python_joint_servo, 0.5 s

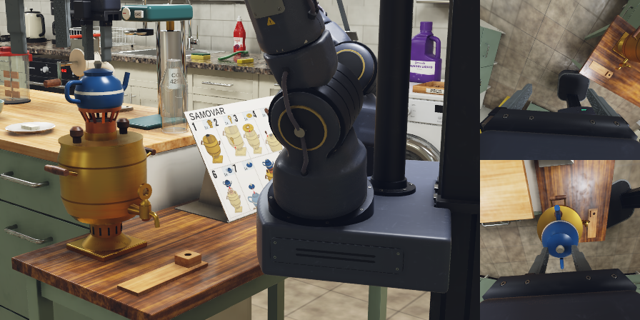R joints 5 46 33 48 -42 97 131, 603 -211 1153, 0 0 -100, -91 40 0, 45. L joints -9 16 1 78 -20 90 10, 461 243 1214, 0 0 -100, 0 -100 0, 110. Torso joints 577. Base. Camera -104 1183 1289, 26 -94 -23, -96 -27 0
right.servo_j([0.091, 0.810, 0.572, 0.830, -0.736, 1.690, 2.284])
right.gripper.move(0.045)
left.servo_j([-0.157, 0.276, 0.012, 1.357, -0.348, 1.570, 0.180])
left.gripper.move(0.110)
torso.move(0.577)
base.move(0.000, 0.000, 0.000)

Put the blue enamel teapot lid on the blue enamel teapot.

right.servo_j([0.263, 0.619, 0.625, 0.994, -0.687, 1.700, 2.207])
left.servo_j([-0.157, 0.276, 0.012, 1.358, -0.348, 1.568, 0.180])
